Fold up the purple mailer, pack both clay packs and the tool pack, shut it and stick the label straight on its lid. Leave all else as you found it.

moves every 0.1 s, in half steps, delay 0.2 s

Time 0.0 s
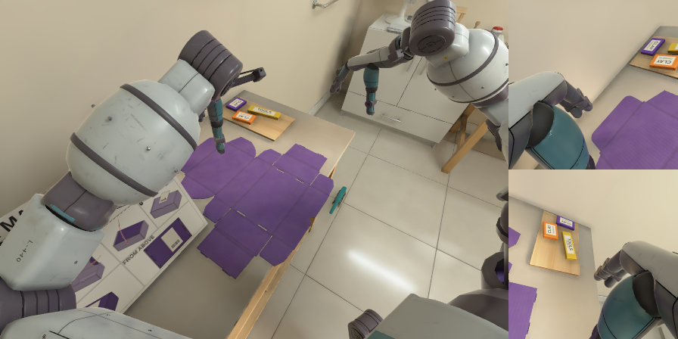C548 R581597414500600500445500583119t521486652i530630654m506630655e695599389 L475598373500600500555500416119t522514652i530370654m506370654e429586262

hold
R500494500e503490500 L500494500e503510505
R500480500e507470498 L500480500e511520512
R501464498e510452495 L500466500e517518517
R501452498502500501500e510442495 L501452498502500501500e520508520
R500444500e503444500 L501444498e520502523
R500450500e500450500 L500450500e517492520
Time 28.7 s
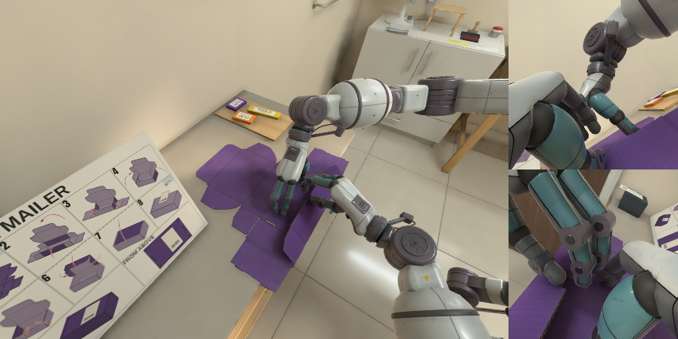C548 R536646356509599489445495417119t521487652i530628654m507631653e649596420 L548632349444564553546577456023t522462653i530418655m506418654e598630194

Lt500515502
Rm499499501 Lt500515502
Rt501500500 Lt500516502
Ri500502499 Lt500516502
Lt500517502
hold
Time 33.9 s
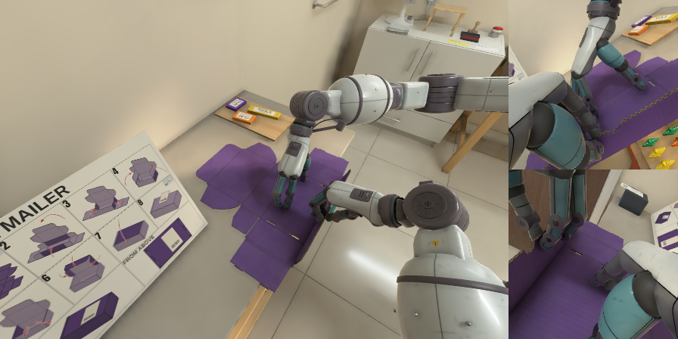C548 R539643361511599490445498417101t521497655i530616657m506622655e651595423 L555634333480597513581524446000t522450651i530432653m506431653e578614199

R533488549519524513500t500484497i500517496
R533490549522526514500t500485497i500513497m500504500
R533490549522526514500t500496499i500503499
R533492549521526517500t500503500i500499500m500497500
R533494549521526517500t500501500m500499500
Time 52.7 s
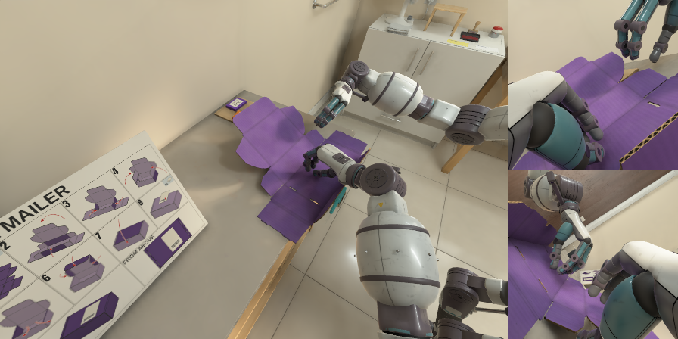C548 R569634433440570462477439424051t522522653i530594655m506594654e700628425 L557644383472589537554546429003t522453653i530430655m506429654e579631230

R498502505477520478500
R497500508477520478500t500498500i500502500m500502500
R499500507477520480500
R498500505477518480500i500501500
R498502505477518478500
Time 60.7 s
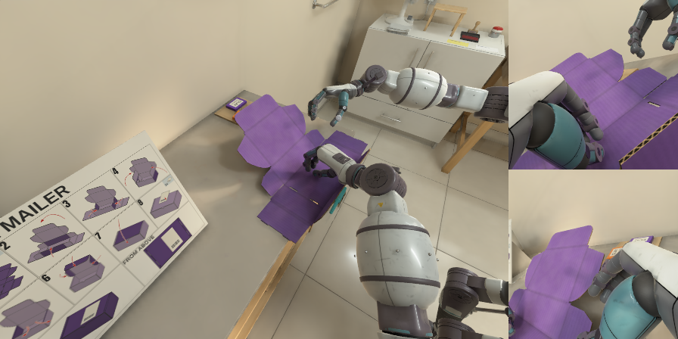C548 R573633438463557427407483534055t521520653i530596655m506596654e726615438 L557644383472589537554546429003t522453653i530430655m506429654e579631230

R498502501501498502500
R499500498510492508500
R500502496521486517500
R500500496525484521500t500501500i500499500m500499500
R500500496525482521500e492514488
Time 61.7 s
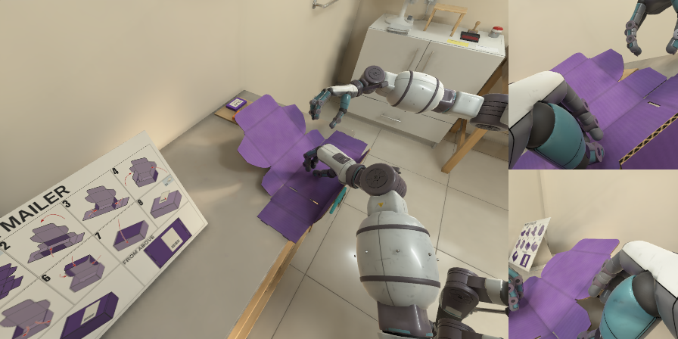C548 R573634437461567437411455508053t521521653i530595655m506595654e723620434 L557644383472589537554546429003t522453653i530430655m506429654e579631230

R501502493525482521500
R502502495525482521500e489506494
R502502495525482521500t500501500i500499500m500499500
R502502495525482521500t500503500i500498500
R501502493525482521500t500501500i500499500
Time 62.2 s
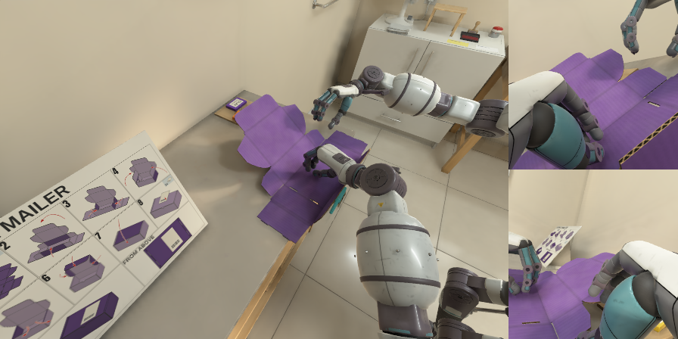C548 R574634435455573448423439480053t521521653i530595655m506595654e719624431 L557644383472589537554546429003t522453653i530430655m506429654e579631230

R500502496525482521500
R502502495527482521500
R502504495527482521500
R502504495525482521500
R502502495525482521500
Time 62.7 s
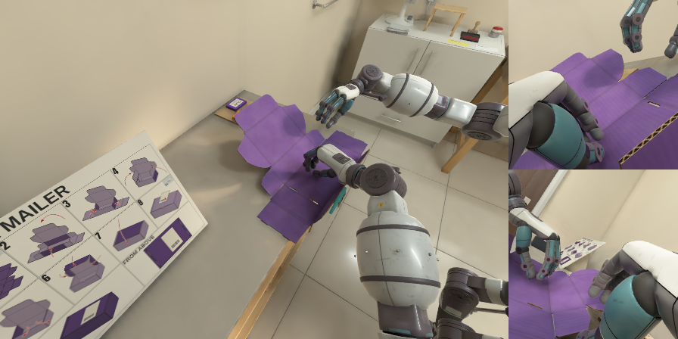C548 R575634434447574458443433453051t521522653i530593655m506594654e716626429 L557644383473589537554546429003t521453653i530430655m506429654e579631230

R503502497524482520500e493496503
R502504495524482520500
R503504497524484520500
R499502498517490512500
hold
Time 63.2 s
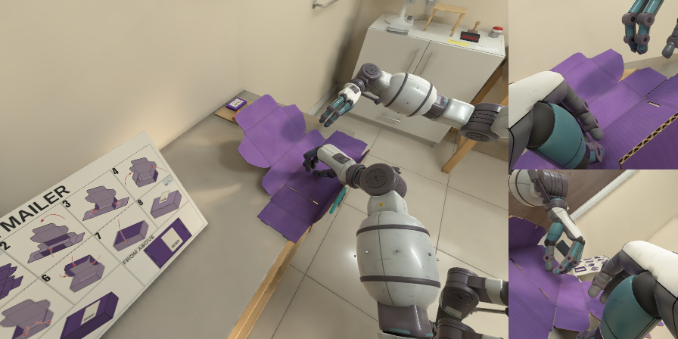C548 R576634433438571467467438429051t521522653i530593655m506594654e714627428 L557644383472589537554546429003t521453653i530430655m506429654e579631230

hold
hold
R471528498
R446552492
R442542474
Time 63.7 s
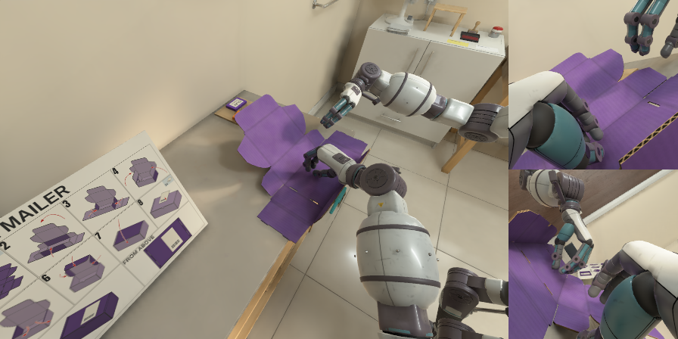C548 R576634433436570469473441424051t521522653i530593655m506594654e714627428 L557644383472589537554546429003t521453653i530430655m506429654e579631230

R458512462
R486480460e502502499
R509462467e523496507
R514458467e526498508
R506462460e517500503
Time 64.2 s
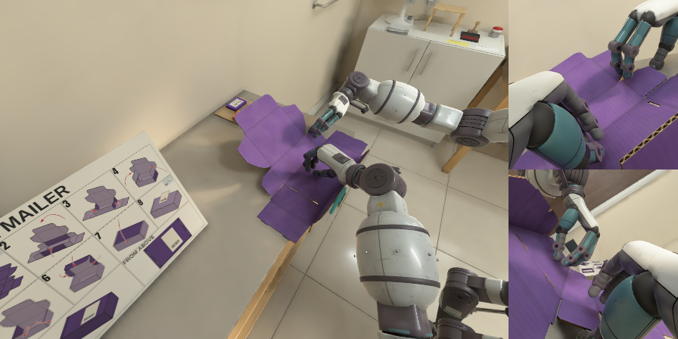C548 R565640425436570469473441424051t521522653i530594655m506594654e705629424 L557644383473589537554546429003t522453653i530430655m506429654e579631230

R494468454
R485474452t501502500
R474484453 Lt497516504
R469492457
R477498473t500503500 Lt497517503
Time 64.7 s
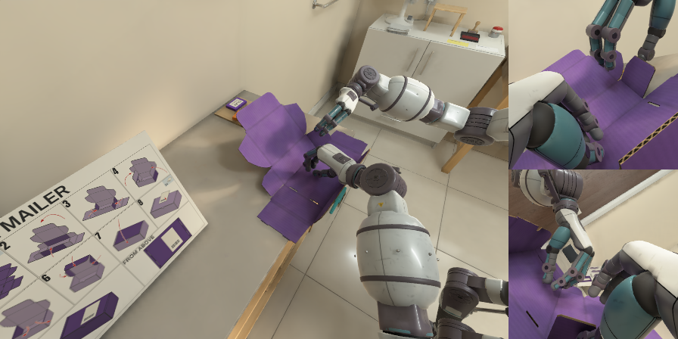C548 R566629415436570469473442424052t521521653i530594655m506594654e708629425 L557644383472589537554546429003t521453653i530430655m506429654e579631230

hold
hold
R503500507t500501500i500498500m500498500
R526498532505502496500t500503500m500499500
R545496556507506492500t500506499i500496499m500498499e548474533
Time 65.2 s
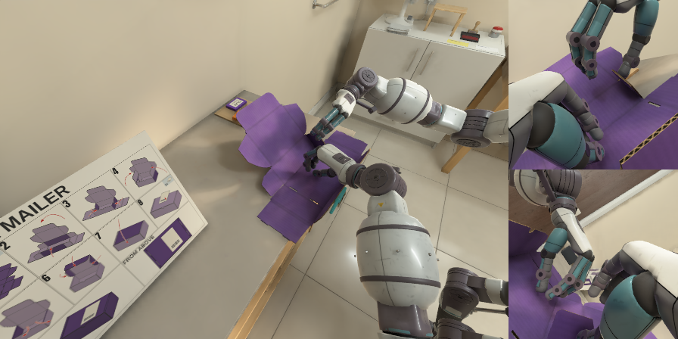C548 R562628409436570469473441424051t522523653i530594655m506594654e705630424 L557643383472589537554546429003t522453653i530430655m506429654e579631230

R547494551505512487500t500507499i500496499
R536496530498518481500t500506499i500496500m500498500
R525498511490522478500t500505499i500497500m500498500 Lt497518502
R519500502486526478500t500498501i500500501m500499501
R518498501484526479500t500497501m500501500
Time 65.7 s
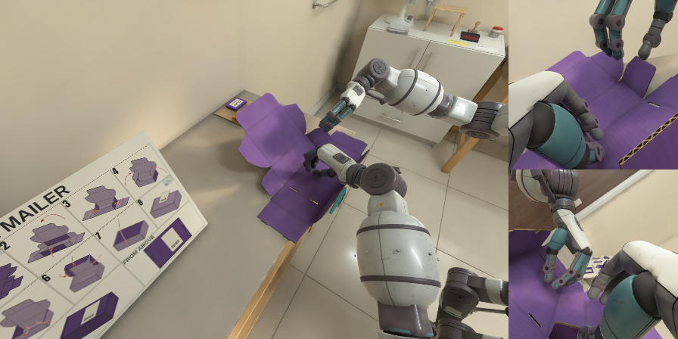C548 R571627418439576476464446424041t522528652i530589654m506592654e716625430 L557643383472589537554546429003t521453653i530430655m506429654e579631230

R520498500482526480500t500502500i500498500m500499500
R517498499482526480500t500499500i500499500m500497500
R517498499482526480500t500502500i500498500m500499500
R517498499482524480500t499499500i501500500 Lt496517504
R518500501482524480500t500501500i500499500m500497500 Lt496516504
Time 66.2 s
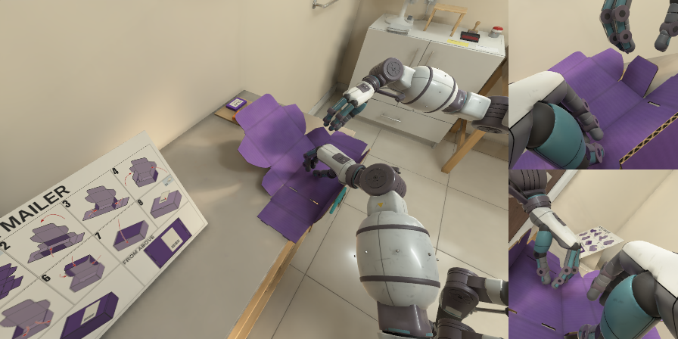C548 R578627419452585477434448446038t522530653i530587654m506590654e726621433 L557644383472589537554546429004t522454652i530430655m506429654e579631230

R518500501482526480500t500501500i500498500m500499500
R518498501484526479500t500506499i500495499m500498500
R518500501484526479500t500501500i500499500m500499500
R520502500482526480500i500499500
R527510496479524488500t500505499i500496499m500497499
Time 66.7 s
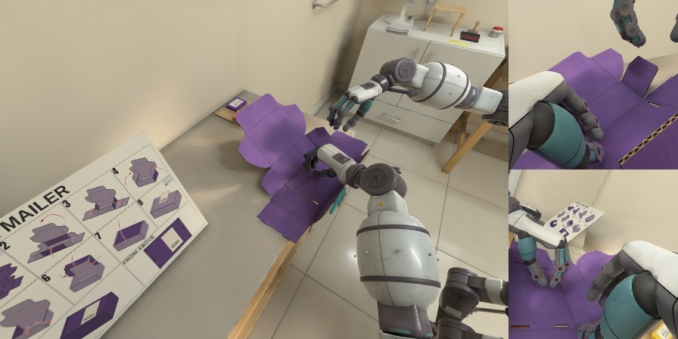C548 R583626418462589473416455470036t522530653i530585655m506588654e734616437 L557643383472589537554546429003t521453653i530430655m506429654e579631230

R534518493476526496500t500501500i500499500m500498500
R540524491473526499500t500499500m500501500
R540526491472526502500t500503500i500498500m500499500
R540526491472526502500t500498501i500500501m500500501
R542526490474526501500t500502501i500499501m500496501
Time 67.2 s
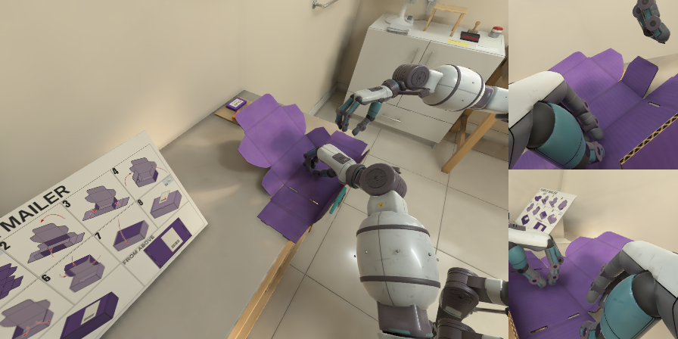C548 R592629416464586463407463503029t522534652i530582654m506585654e746614436 L557643383473589537554546429003t522453653i530430655m506429654e579631230

R541526488474526501500m500496501
R541528488474526501500t500503499i500496499m500499499 Lt497517502
R541528488474526501500t501510498i500492498m500497499
R541528488474526501500t500502500i500498500m500496500
R541528488474526501500t500502500i500499500m500498500
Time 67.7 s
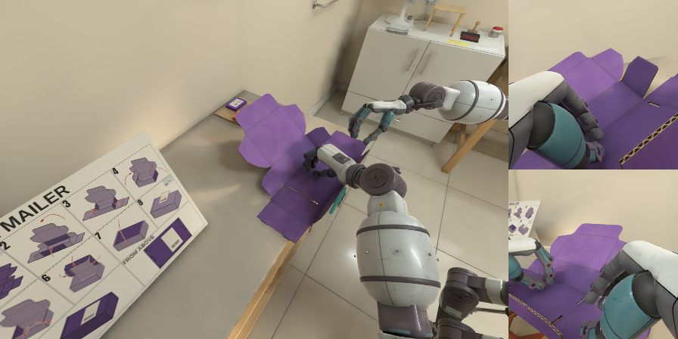C548 R603635413453574452412467535025t522536653i530580655m506582655e765616428 L557643383473589537554546429003t521453653i530430655m506429654e579631230

R543528485474524501500t499496501i500502501
R553528467477514504500m499500500
R557526447484504507500t500502500i500498500m500498500
R517518431490500507500t500500501i500499500m500499500
R468508429t500499500i500499500 Lt496516504
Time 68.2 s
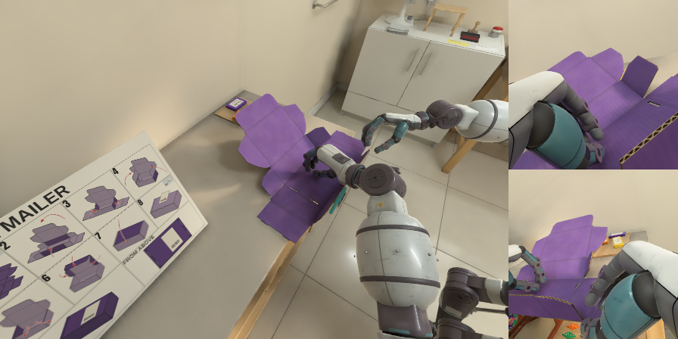C548 R615641408441561447423477559020t522538653i530578655m506580654e781622412 L557644383473589537554546429004t522454652i530430655m506429654e579631230

R440498466498498501500t500505499i500496499m500498500
R439492506496498502500t500501500i500501500m500499500
R442488522496498502500t500502500i500499500m500501500 Lt496516503
R443490515496498502500t500499501i500502501m500500501
R445492495i500501500
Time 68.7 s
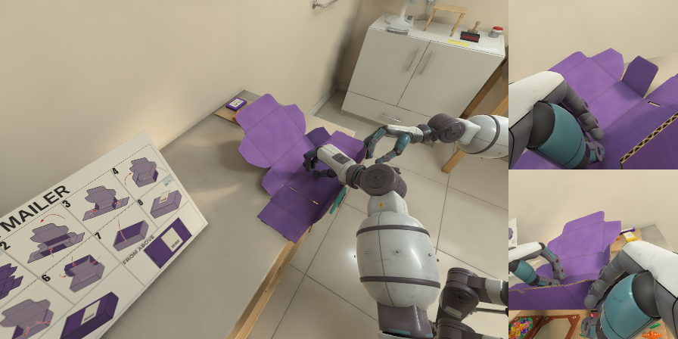C548 R610642397439556444424477561014t522541653i530574654m506577654e776633403 L557643382472589537554546429003t522453653i530430655m506429654e579631230

R448496473t500499500
R453498460
R454500453i500503501
R456502452 Lt497516503
R459502455
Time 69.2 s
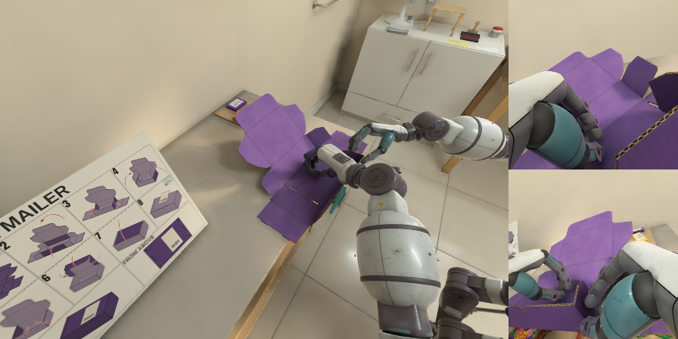C548 R596640394439554442423477560016t522540653i530575654m506577655e761642401 L557643383472589537554546429003t521453653i530430655m506429654e579631230

R473502470t500502500
R489500490t500503500
hold
hold
Rt501504499i500499500 Lt497517503
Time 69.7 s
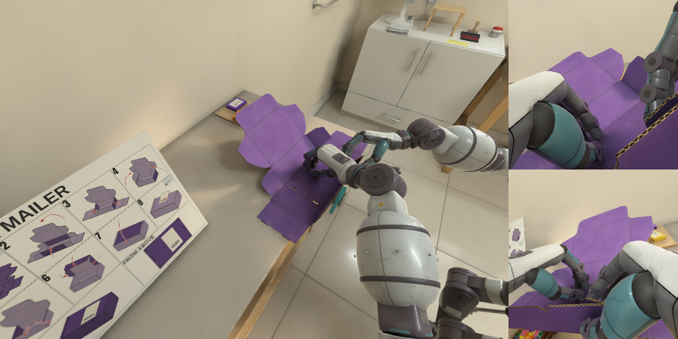C548 R588640384439554443423477560019t521538654i530578655m506577655e751650394 L557643383472589537554546429003t522453653i530430655m506429654e579631230

R502502505i500498500m500499500 Lt497517502
R527502534t501505499i500497499
R551502563502500499500t501505499i500496499
R556500569505502496500
R547498555511504491500t500503499m500499499
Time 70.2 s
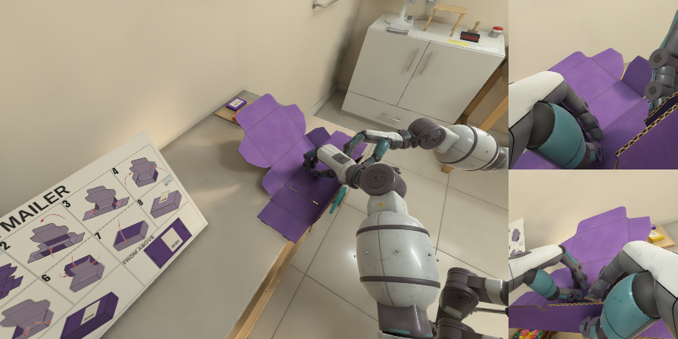C548 R589640385439554442423477560017t522539654i530577655m506576655e754648396 L557644382473589537554546429003t522453653i530430655m506429654e579631230

R530490532519502485500t499500500m500499500
R515482513525502482500t499498500i500501500
R501470502529500482500t499499500i500500501m500499500
R492460497531496481500 Lt497516504
R489454496530494480500t500503499i500498499m500499499
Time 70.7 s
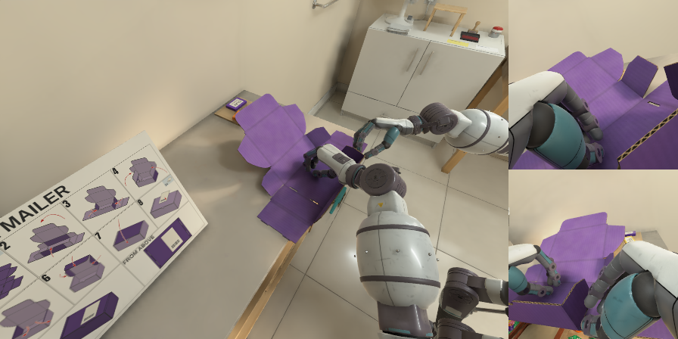C548 R602638399443567452423476559012t522542653i530574654m506575655e764639405 L557644383472589537554546429004t522454652i530430655m506429654e579631230

R490456493531494481500t500500501i500499499m500499500 Lt497515504
R484462490531492486500t501500500i500498499
R479470488533492489500t500503499i500496499m500499499
R471478485532492494500t500501500i500501500m499500500
R463484482532490498500t500504500i501500500m500499500
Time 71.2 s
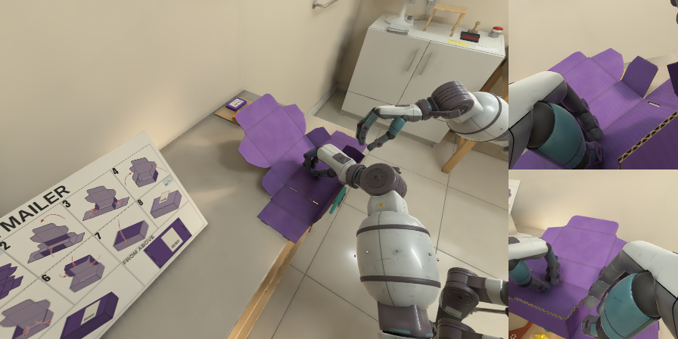C548 R600628398457586472416473548010t521542653i530573654m506574654e750635416 L557643383472589537554546429003t522453653i530430655m506429654e579631230

R460488481533488500500t500498501i500502501m500500501
R463490482530490499500t500501500
R477494488520494500500t500506498i499496499m500498499
R491500495t500499500i500499500m500499500 Lt497516502
Lt496517502
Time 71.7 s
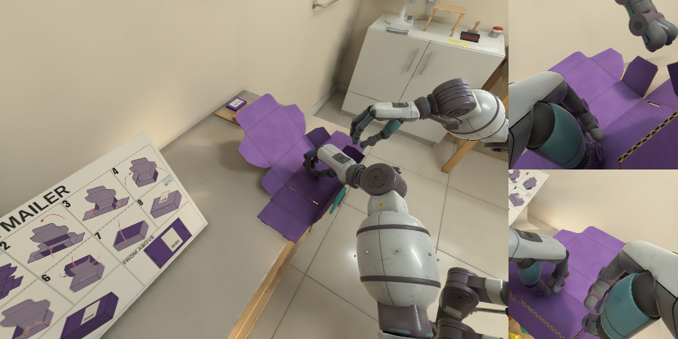C548 R591623394460592496412463530008t522544653i530573654m506573655e734634421 L557643383472589537554546429003t522453653i530430655m506429654e579631230

hold
R496500500502498499500t500499501
R483496492513496500500t500502500i500499500m500499500
R471494485524492500500t500501500i500500501
R477496488518494501500i500500501 Lt497516503
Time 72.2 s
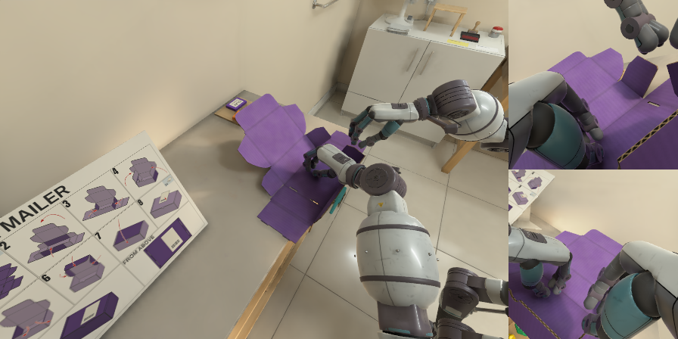C548 R590623394460592499412462527008t521544653i530571654m506572655e733634421 L557644383472589537554546429003t521453652i530430655m506429654e579631230

R490498498506498499500i500501500
Ri500500499
hold
L501514497497502499500
L508492498497510499500
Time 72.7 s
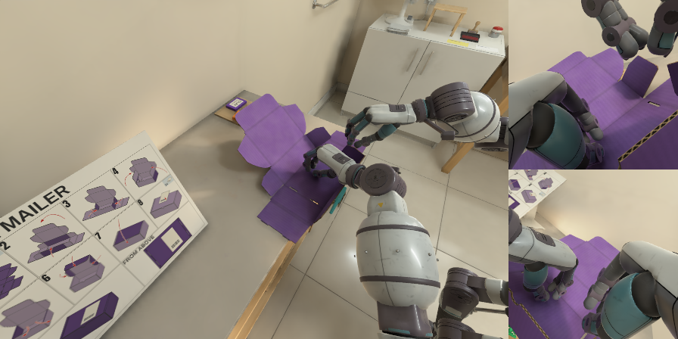C548 R587622392460591509411459520006t522545653i530571655m506571655e727634421 L557644383472589537554546429004t522454652i530430655m506429654e579631230

L512468497498516496500t497519504i500497500m500497501
L496446482500508485500t499518502i500494500m500494501
L475432465497496470500t502500499m500494500e457442478
L467430456495490465500t503491498e455438479
R494502496 L464434455496490462500t502488498
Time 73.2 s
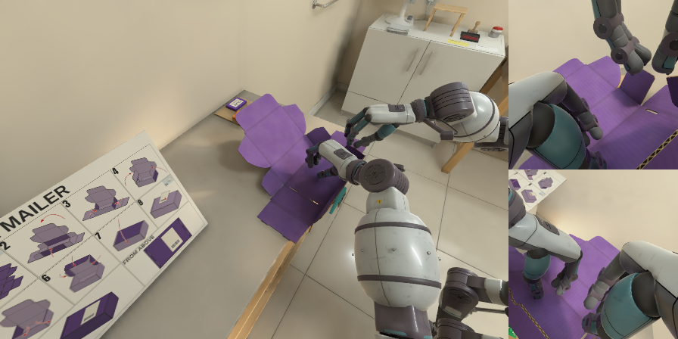C548 R586622392460591508411459520006t522545653i530571654m506571655e727634421 L558637381479590538551543426024t518472656i530427655m506427655e575626228

R464510479502506504500 L453450460498492461500
R432514461502512505500i500499500 L438462465500496461500t500498499i500498500m500499500
R414520451502514505500t500503500m500499500 L426480468504498461500t500503499i500495499m500495500
R413526454502512505500t500501500e416540437 L416490470509500461500t500506500i500493500m500494501
R421544466502508505500e439528449 L415494473509502461500i500495500m500495500
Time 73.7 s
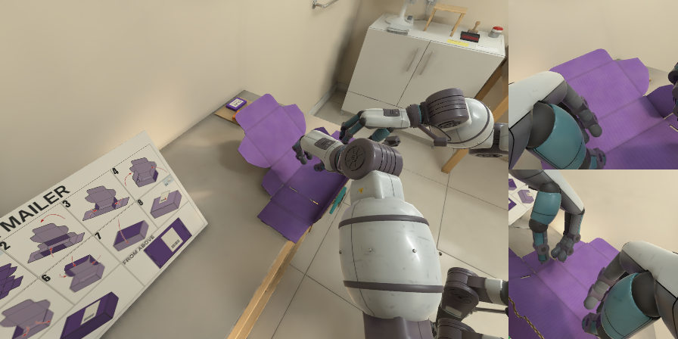C548 R582623390459591510412458522006t521545653i530571654m506571654e719640415 L549623371505594535567523429018t521462654i530424655m506423654e566612222

R430560481 L413492474509502463500
R448576491 L414494476509500463500
R464580494 L418498476509498463500
R482568495 L435500483507492466500t500504500i500496500m500496500
R495548498 L453504493501484469500t500507500i500493500m500493500
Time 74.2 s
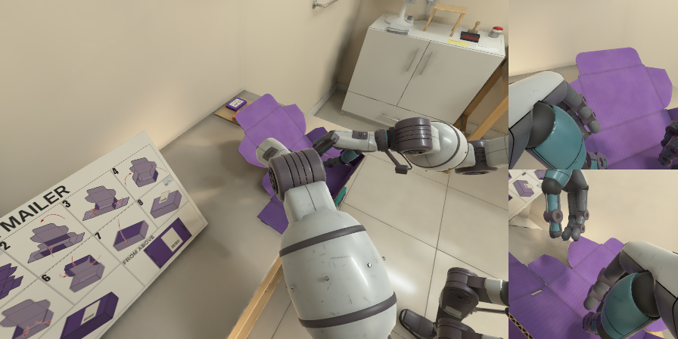C548 R559636381457589514415455528004t522546653i530571654m506570654e704647402 L526619363541582541570501429030t521467654i530417655m506417654e563606219

R500524500 L465506501497476470500
Rt500495502 L470512503495474474500
Rt500492503 L471516504495474474500
R496516502499500498500t500491503 L471514504495472474500
Rt500490503 L472512506495472474500t500504500i500497500m500497500
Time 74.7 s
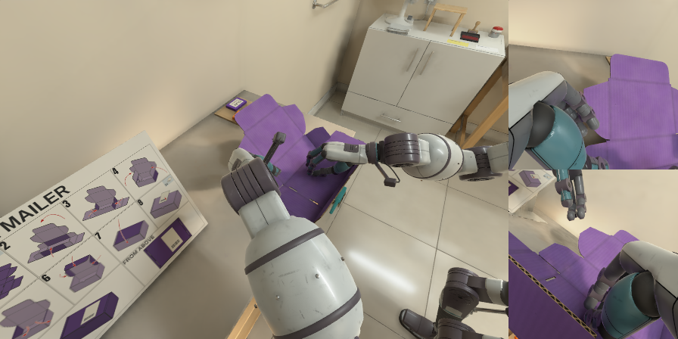C548 R557645380456589514416454528000t521552651i530571654m506570654e706650399 L514619361556566550578480441043t521474654i530410655m506410654e562606223

Rt500488503 L474512505495474474500t500507500i500494500m500494500
Rt500487503 L473512504496474473500e494494507
Rt500486504 L471512504496472473500e494494507
Rt500485504 L474512505496474471500
Rt500484504 L480516509496478471500t501500500
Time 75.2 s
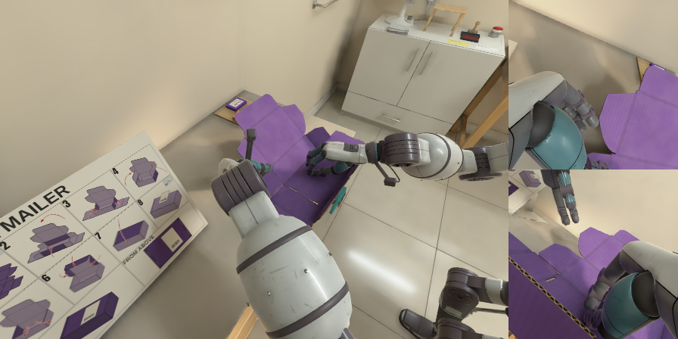C548 R557645380456589514416454528000t521552651i530571654m506570654e706650399 L508622363557555561582459460052t521478654i530406655m506406654e561606225

Rt500483504 L487522515498482468500t501503500i500496500m500496500
Rt500482504 L496530520504488465500t500507500i500493500m500493500
Rt501481504 L498536521506490464500
Rt500480504 L502534523506490464500
L517526538508494470500
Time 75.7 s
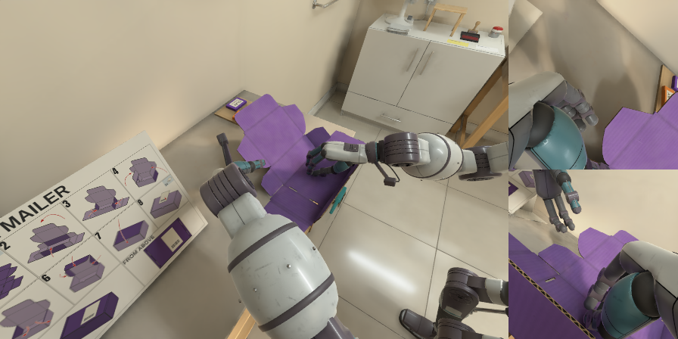C548 R557645380456589514416454528000t521551652i530571654m506570654e706650399 L503625366557540572573435477060t521482654i530402655m506402654e561608231

Rt500479505 L537518558513496474500m500499500
Rt501479505 L554512574513498481500t501502500i500497500m500497500
Rt501478505 L560504574515498489500
Rt501477504 L561484536512500503500t500502500
Rt500477504 L555468490509502516500e512508448
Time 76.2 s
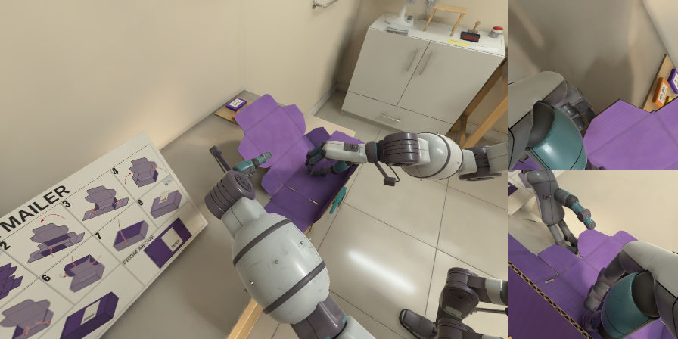C548 R557644380456589514416454528001t521549652i530571654m506570654e706650399 L509630377561516578553419475070t521487654i530397655m506397654e565617241

R500522500t499476504e506500504 L543466469509502524500
Rt499476504 L539476471511504528500i499501500
Rt500475504 L534488478512504532500m500501500
L531494481513504534500
Rt500474504 L529498482515504533500t500499500i500501500
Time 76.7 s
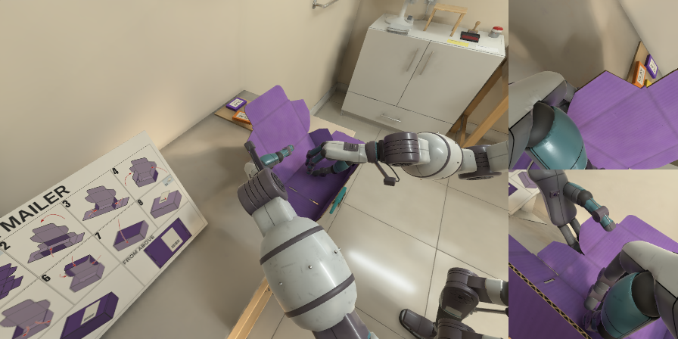C548 R557644380456589514416454528001t522549653i530571654m506570654e706649400 L525624379561515578563430465075t521489654i530394655m506394654e569620231

L528498485515504533500m500501500
Rt499473504 L528500485515504533500i500502500
L529500482518504534500t500495500i500504500m500502500
L536510477519506531500t500492500i500506500m500503500
Rt499473504 L539520474519508531500
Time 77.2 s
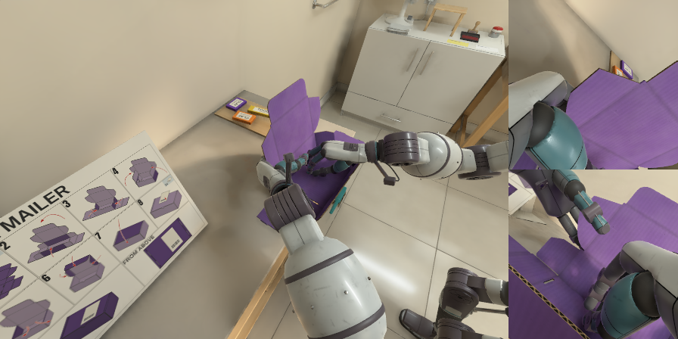C548 R557644380456589514416454528002t522548653i530571654m506570654e706649400 L533623374557525579580459456073t521489654i529395655m506395654e576624220

L526522479512508532500t500492499i500506500m500505500
L510522489506506532500t500504500i501497500m500502500
Rt499472503 L501520497501504535500t500506500
L499520498499504536500i500495500
Rt499472504 L499518498499502536500i500497500
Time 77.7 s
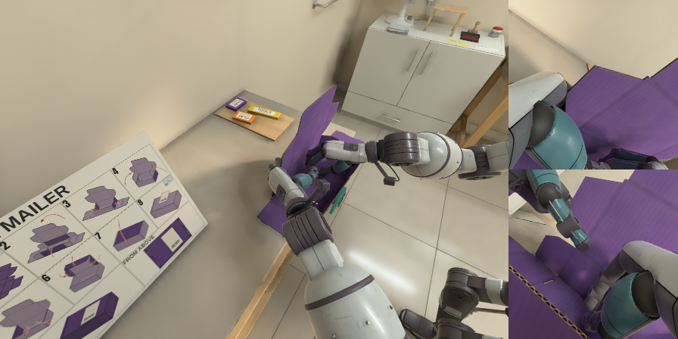C548 R557644380456589514416454528002t522548653i530571654m506570654e706649400 L540627369553532579584491447060t521480653i530401655m506398655e584629211

L499518498497502537500
L500518500498502538500
L501518502498502538500
Rt499474504 L501518502498502538500
L499520503498502534500i500501500
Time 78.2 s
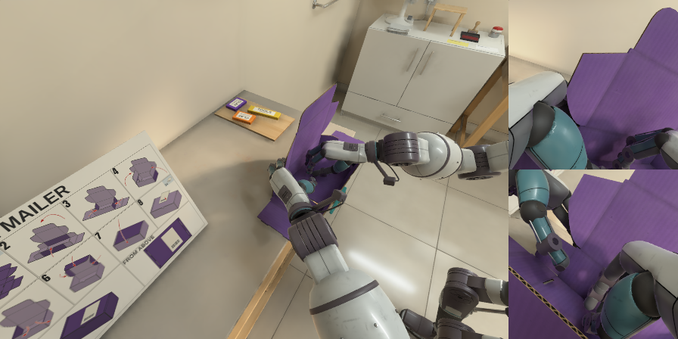C548 R557644380456589514416454528003t522547652i530571654m506570654e705649400 L539632368540549577581520445069t521486653i530396655m506398654e586629208

L495528504497502523500e497496499
L493536508e495498504
L494534507i500501500e500502504
L499526503t500502500i500499500m500498500e504504500
Rt499475504 L502518499t500503500i500498500m500496500e505502498
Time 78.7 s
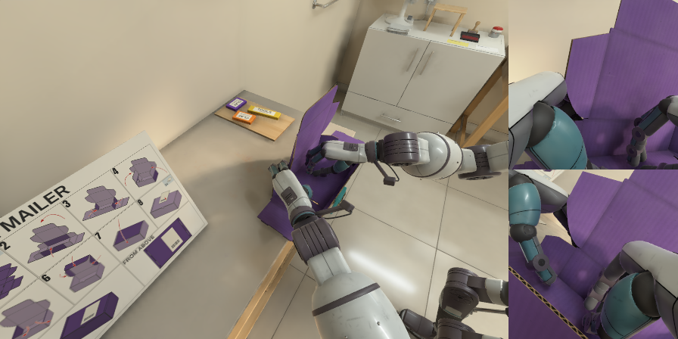C548 R557644380456589514416454528003t522547652i530571654m506570654e705649400 L538639368528559576573538443069t521487653i530396655m506398654e586628207

R502518499 L504520498t499504500i500497500e505504496
R502494499 L504524498t498506500e507506497
R505464502t499472504i500502500m500502500 L506528499t496508500e509506496
R525436511499496498500 L505524502500498500500t494511500e508506498
R548422518500492500500t500504500m500502500 Lt491513499e507508501
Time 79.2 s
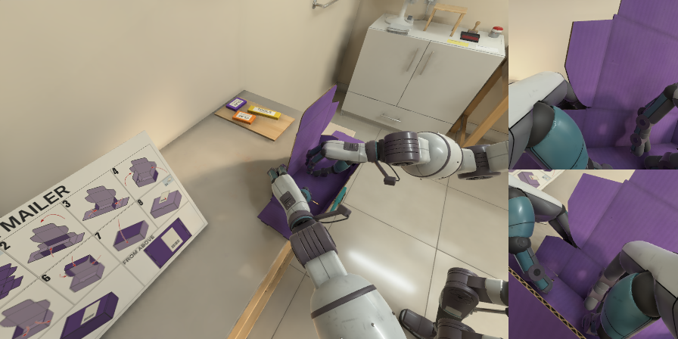C548 R557643380456589514416454528009t521541654i530571654m506570654e705649400 L538642367529559576573538443069t526483653i530393655m506394654e586628207

R559422524498492501500t501519498 Lt489515499i499501500
R558430531496494500500t501521497 Lt488517499
R551456549484500499500 Lt486518499
R545484570471508498500t500504498i500502500m500502500e555478534 L506520504t486519498i501502500
R543498579466514498500m500503500e561482527 Lt484520498
